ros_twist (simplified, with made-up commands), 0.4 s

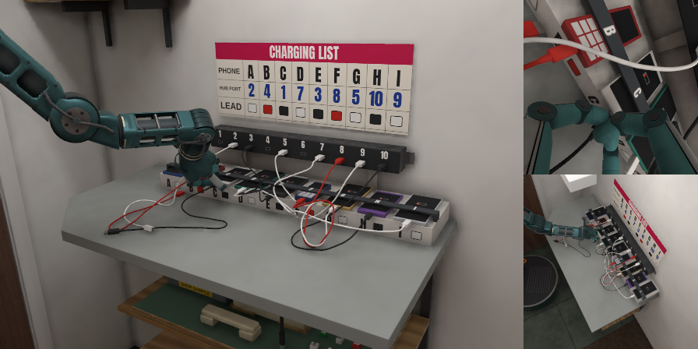R 633 95 57, 61 37 -70, 75 -55 37, 10, tips 0 -12 135, -9 -5 123, -15 9 138. Base. Camera 146 -1018 491, 46 82 -33, 87 -50 -3

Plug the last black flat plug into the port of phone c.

twist: {linear: {x: -0.001, y: 0.004, z: 0.001}, angular: {x: -0.18, y: -0.19, z: -0.13}}
gripper: {position: 0.000}
thumb: {thumb_x: 0.000, thumb_y: 0.000, thumb_z: 0.000}
index: {index_x: 0.001, index_y: 0.001, index_z: 0.003}
middle: {middle_x: 0.002, middle_y: 0.000, middle_z: -0.004}
cmd_vel: {linear: {x: 0.000, y: 0.000}, angular: {z: 0.000}}
